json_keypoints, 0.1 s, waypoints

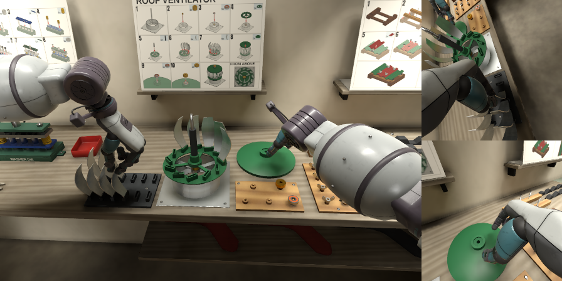R 940 -153 69, 22 49 -84, 91 -41 0, 38, tips 21 18 153, 22 98 154, 8 54 93. L 615 222 112, -16 42 -89, -55 72 44, 0, tips 22 -47 153, 25 -65 155, 9 -54 92. Base. Camera 196 -264 574, 75 36 -55, 41 -91 -3
{"right": {"points": [913.1, -211.2, 170.0, 913.6, -140.6, 68.7, 966.4, -164.5, 68.8], "thumb": [21.3, 17.9, 153.0], "index": [21.5, 98.4, 154.4], "middle": [8.4, 54.2, 92.9]}, "left": {"points": [634.3, 170.9, 218.6, 609.8, 228.7, 115.9, 620.8, 214.4, 107.2], "thumb": [21.6, -46.7, 153.2], "index": [25.0, -64.9, 155.0], "middle": [8.5, -54.3, 92.0]}, "base": [0.0, 0.0, 0.000]}

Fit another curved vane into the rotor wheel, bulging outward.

{"right": {"points": [913.2, -211.2, 170.0, 913.5, -140.5, 68.7, 966.5, -164.6, 68.8], "thumb": [21.8, 18.7, 153.0], "index": [21.1, 97.6, 154.5], "middle": [8.9, 53.8, 91.9]}, "left": {"points": [634.5, 170.4, 222.1, 609.9, 228.4, 119.5, 621.1, 213.8, 110.5], "thumb": [22.6, -55.1, 149.8], "index": [26.8, -55.9, 151.3], "middle": [8.5, -53.2, 88.5]}, "base": [0.3, -0.2, 0.000]}
